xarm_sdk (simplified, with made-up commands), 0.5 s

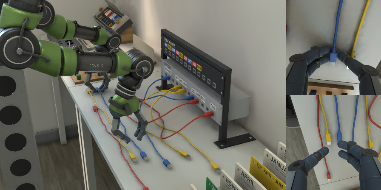R 218 -213 886, 18 -2 -98, 98 0 18, 18, tips 0 -18 145, 12 17 147, -12 17 147. L 254 322 817, 4 10 -99, -100 0 -4, 16, tips 0 17 145, 12 -16 146, -12 -16 146. Base. Camera -115 -1194 1527, 32 84 -43, 93 -37 -3
right.set_servo_cartesian([218.5, -213.0, 886.2, 169.6, 1.3, 89.6])
right.set_gripper_position(122)
right.move_thumb(0.0, -18.2, 145.5)
right.move_index(11.5, 16.9, 146.9)
right.move_middle(-11.5, 17.3, 146.6)
left.set_servo_cartesian([254.3, 322.2, 817.5, -177.8, 5.5, -89.7])
left.set_gripper_position(106)
left.move_thumb(0.0, 17.1, 145.0)
left.move_index(11.5, -15.7, 146.3)
left.move_middle(-11.5, -15.7, 146.4)
base.move(0.0, 0.0, 0.0)

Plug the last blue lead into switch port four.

right.set_servo_cartesian([218.6, -213.0, 886.3, 169.6, 1.3, 89.6])
right.set_gripper_position(123)
right.move_thumb(0.0, -18.5, 145.6)
right.move_index(11.5, 17.3, 146.6)
right.move_middle(-11.5, 17.7, 146.6)
left.set_servo_cartesian([254.4, 322.6, 816.4, -177.7, 5.5, -89.7])
left.set_gripper_position(74)
left.move_thumb(0.0, 16.4, 145.0)
left.move_index(11.5, -7.9, 146.4)
left.move_middle(-11.5, -15.2, 146.5)
